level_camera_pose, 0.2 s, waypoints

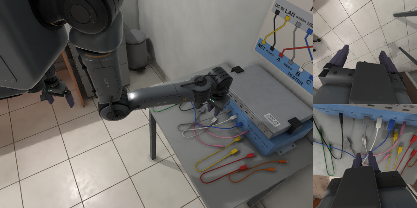R 248 713 560, 15 98 13, 68 0 -74, 23. L -444 784 660, 0 100 0, 98 0 -19, 94. Base. Camera 1604, 1 77 64, 100 -1 0
R562678390515598513568500426023 L389696415500600500598500481094 B500500500

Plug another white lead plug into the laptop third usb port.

R564681390520597515562499421000
